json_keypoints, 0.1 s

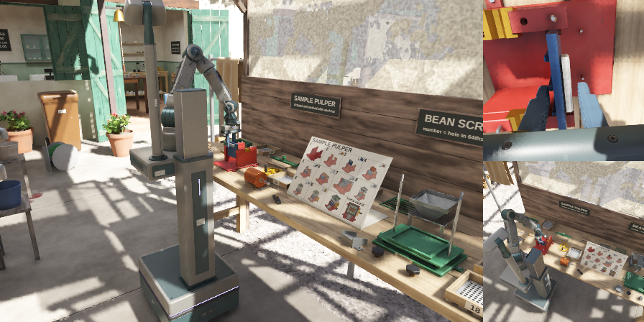R 45 -343 126, 0 0 -100, -2 100 0, 32. Base. Camera -1583 690 652, 79 -54 -31, -56 -83 0
{"arm": {"points": [44.6, -343.4, 246.0, 45.1, -369.0, 125.9, 44.3, -317.3, 126.0]}, "base": [0.0, 0.0, 0.000]}

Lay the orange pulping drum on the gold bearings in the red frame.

{"arm": {"points": [44.0, -343.5, 270.6, 44.7, -369.1, 150.6, 43.7, -317.4, 150.7]}, "base": [-0.2, 0.0, 0.000]}
